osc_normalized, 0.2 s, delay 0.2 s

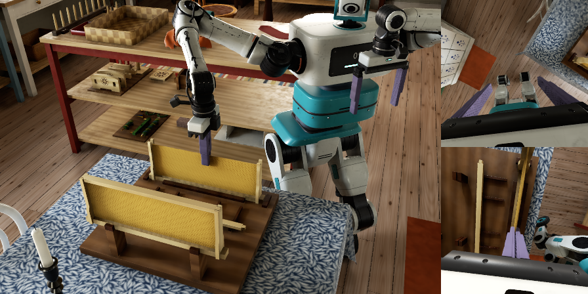R 197 -529 136, 0 0 -100, -78 63 0, 1. L 303 -36 284, 0 0 -100, 0 -100 0, 128. Base. Camera 1254 -806 909, -80 24 -55, 31 95 -3

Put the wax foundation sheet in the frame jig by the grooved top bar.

[0.000, 0.000, 0.000, 0.000, 0.000, 0.000, 0.50, 0.000, 0.000, 0.000, 0.000, 0.000, 0.000, -1.00, 0.000, 0.000, 0.000]
